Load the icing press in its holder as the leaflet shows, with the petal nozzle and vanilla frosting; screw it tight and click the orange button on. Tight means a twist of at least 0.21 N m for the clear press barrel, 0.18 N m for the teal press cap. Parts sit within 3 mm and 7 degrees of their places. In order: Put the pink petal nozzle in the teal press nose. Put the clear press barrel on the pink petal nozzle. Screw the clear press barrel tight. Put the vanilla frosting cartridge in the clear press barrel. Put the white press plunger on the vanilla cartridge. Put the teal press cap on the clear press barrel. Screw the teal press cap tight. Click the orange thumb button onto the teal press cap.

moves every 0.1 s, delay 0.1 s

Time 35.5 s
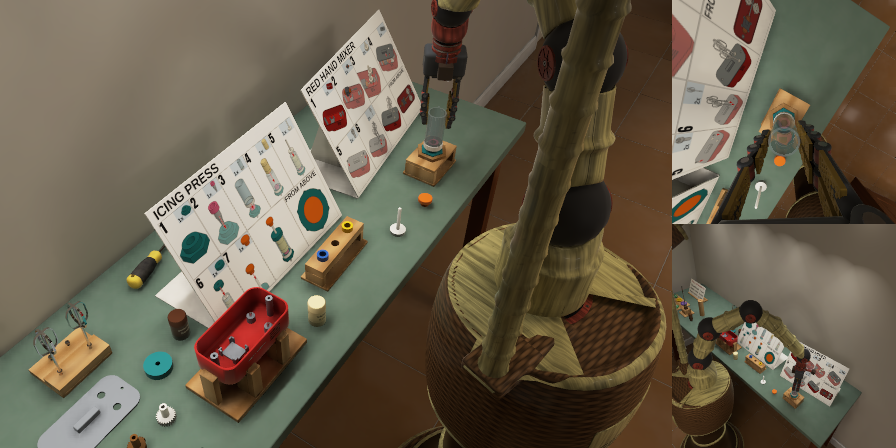C545 R561732575500600500600500494043e576590500

R499504498500550500500
R499503498500564500500
R500500497500565501500
R500499497500565501500
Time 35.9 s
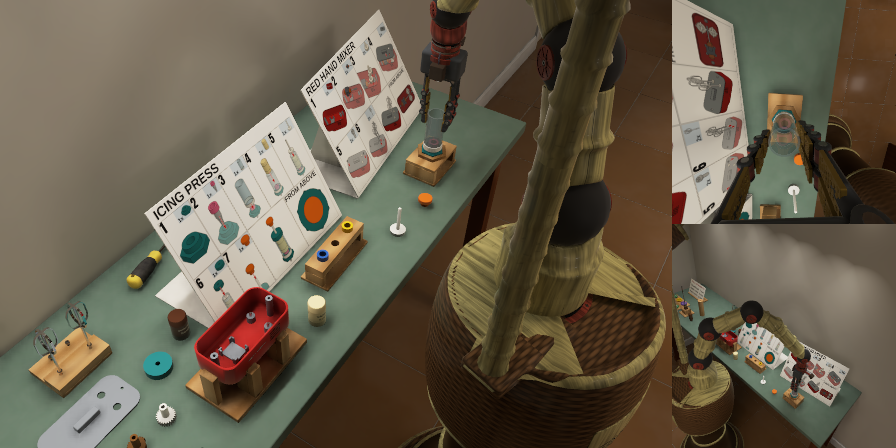C545 R561733575500600499583499444043e576591501

R500499497500565501500
R499500498500565500500
R499500498499565500500
R499500498499565501500
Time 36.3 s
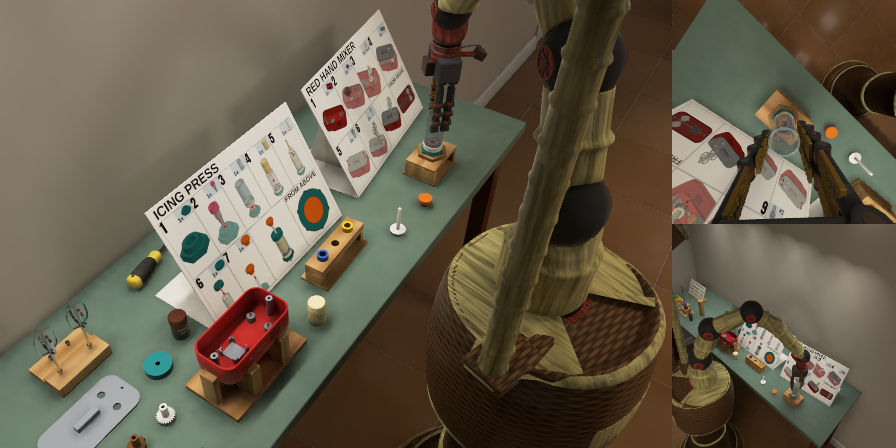C545 R561733575500600500508500400043e576591500

R500500498500565501500
R500500498500565501500
R500499498500565501500
R500499498500565501500
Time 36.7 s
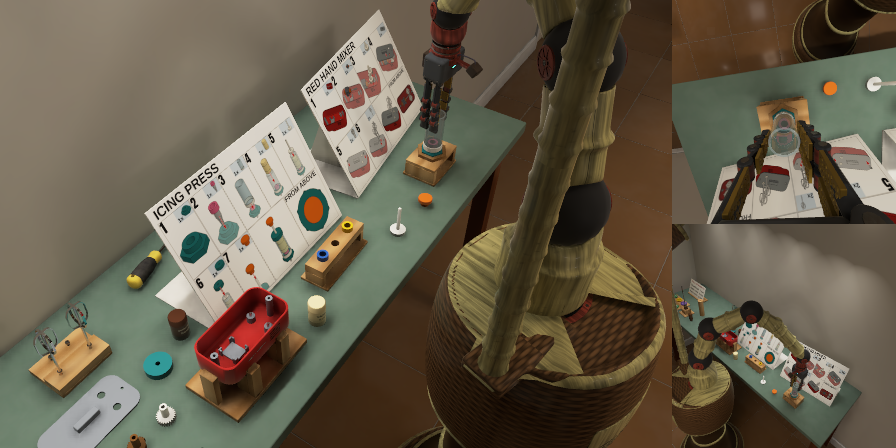C545 R561733575500600500427500432043e576591501

R500499498500565501500
R500499498500565501500
R500499498500565501500
R500499498500565501500
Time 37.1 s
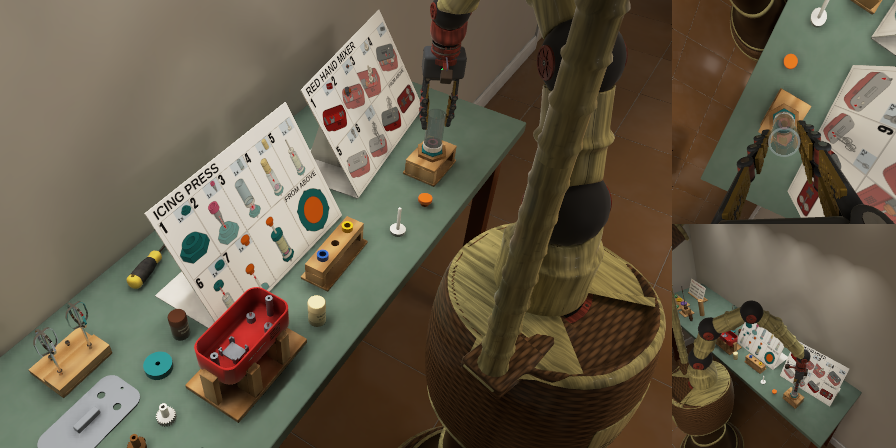C545 R561733575500600500401500514043e576591501

R500499498500565501500
R500499498500565501500
R500499498500565501500
R500499498500565501500
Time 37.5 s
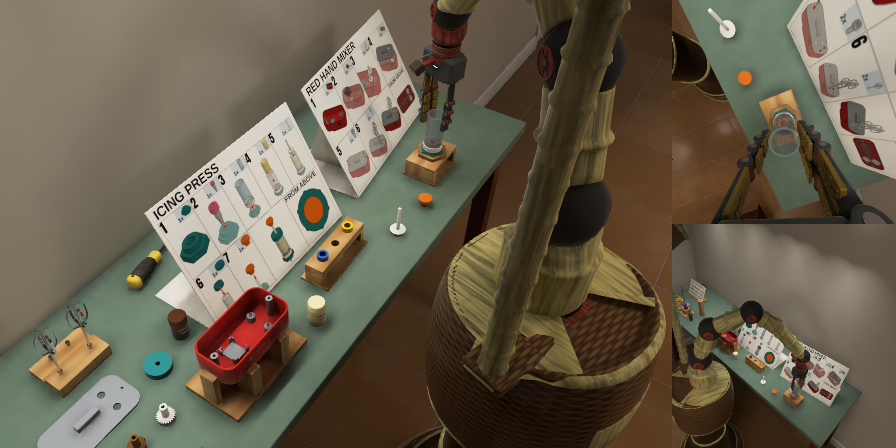C545 R561733575501600500449500586043e576591501

R500499498500565501500
R500499498500564501500
R500499498500564501500
R499499498500565500500
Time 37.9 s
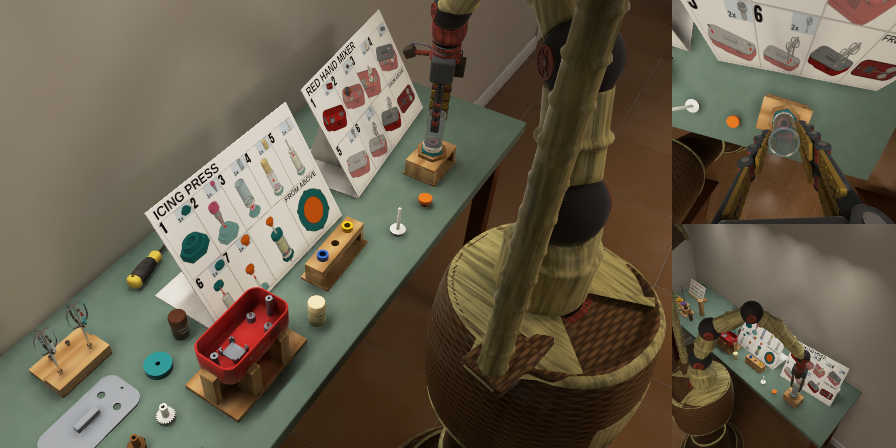C545 R561733575500600500535500594043e576591501

R499499498500561500500
R500499498500540500500
R500499498500517501500
hold
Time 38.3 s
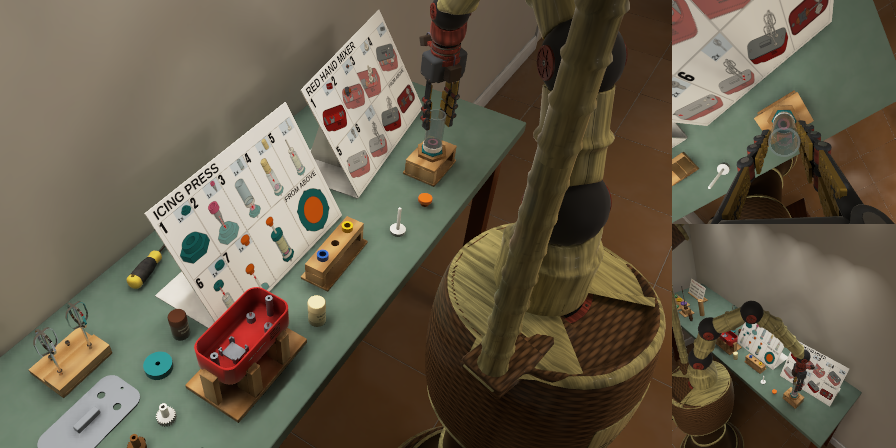C545 R561734575500600500591500542043e576591501

hold
R500499498500500500510
hold
hold
hold
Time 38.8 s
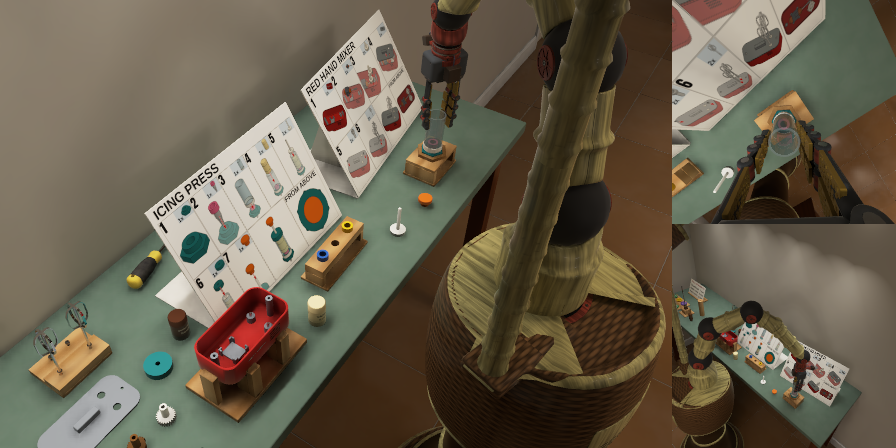C545 R561734575500600500592500539043e576591501

hold
hold
hold
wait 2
R500498499500475500500
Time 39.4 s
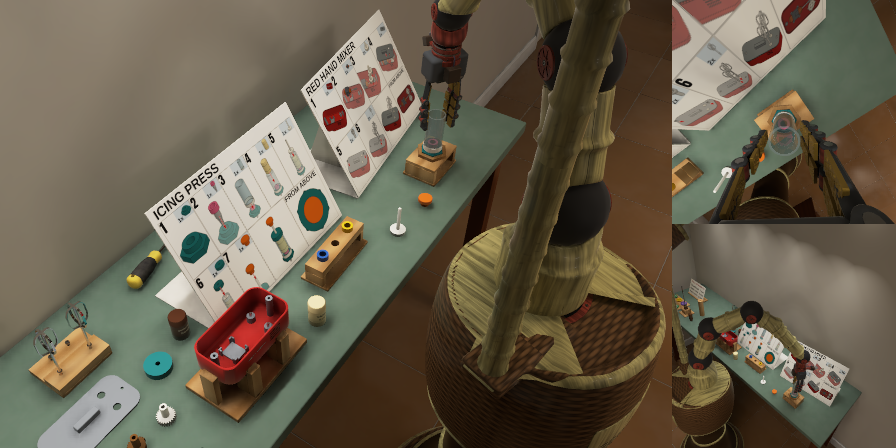C545 R561734575500600500592500539053e576591501

R500498499500450499500
R500498499500436499500
R499498498500436500500
R500498498500435500500
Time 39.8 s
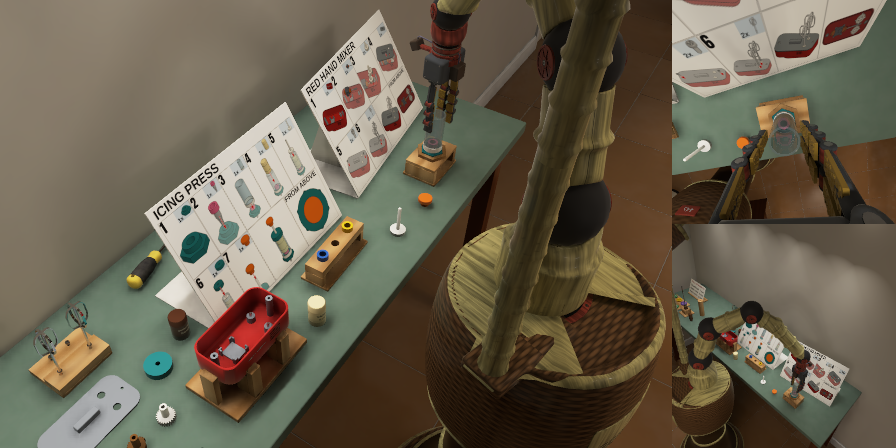C545 R561734575501600500559500581053e576591501

R500498499501435500500
R500498499501435500500
R500498498500436500500
R500498498500436499500
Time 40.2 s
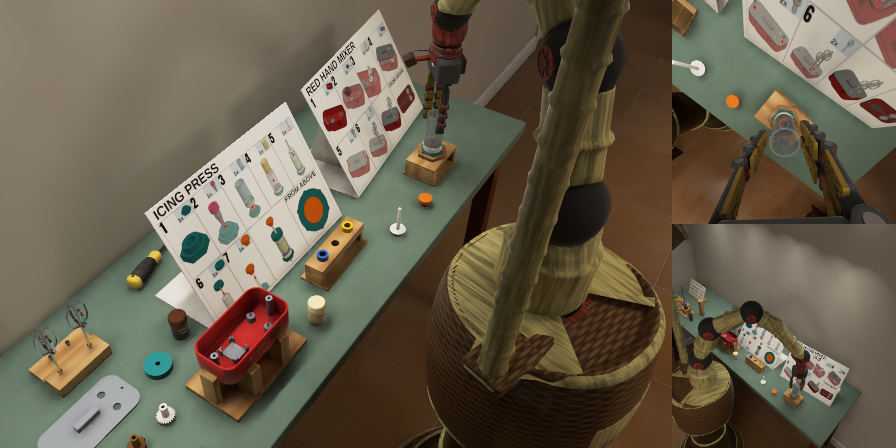C545 R561734575500600501473499596053e576591501

R500498499500435499500
R500498499500435500500
R500498499500435500500
R500498499500436500500
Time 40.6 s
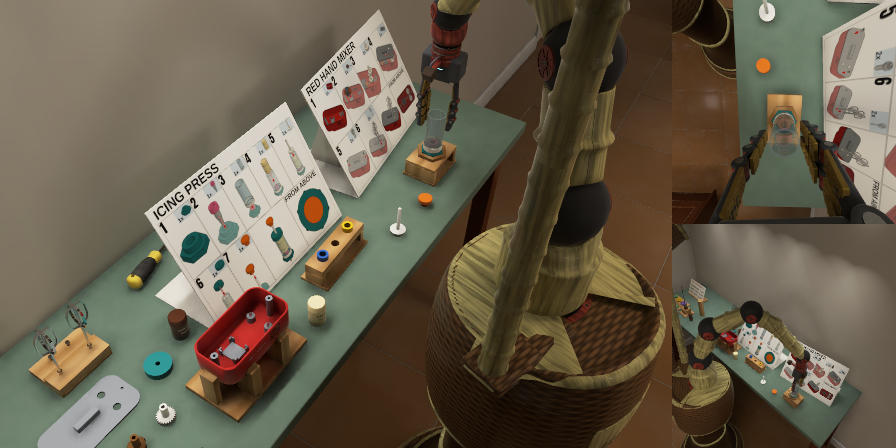C545 R561734575500600500408500540053e576591501

R500498499500435499500
R500499499500435499500
R500499499501435500500
R500498499501436500500
